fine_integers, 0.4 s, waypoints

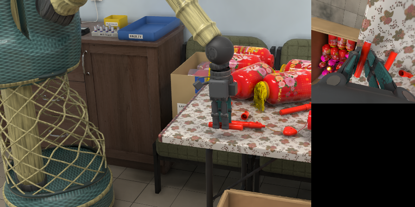R 397 -1030 808, 0 -6 -100, 71 71 -4, 21. Camera -301 -2278 1450, 33 87 -37, 92 -38 -5
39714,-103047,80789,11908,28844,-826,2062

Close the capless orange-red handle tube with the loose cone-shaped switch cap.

41770,-102173,81789,15846,26638,-1416,0
